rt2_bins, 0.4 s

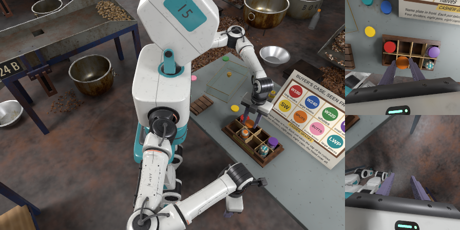R 291 -400 178, 0 0 -100, 0 -100 0, 57. L 446 30 125, 0 0 -100, 82 -57 0, 45. Base. Camera 137 -712 1109, -6 62 -78, 100 6 -3

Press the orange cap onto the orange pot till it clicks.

0 128 128 128 128 128 128 141 128 127 116 128 128 129 184 128 128 128
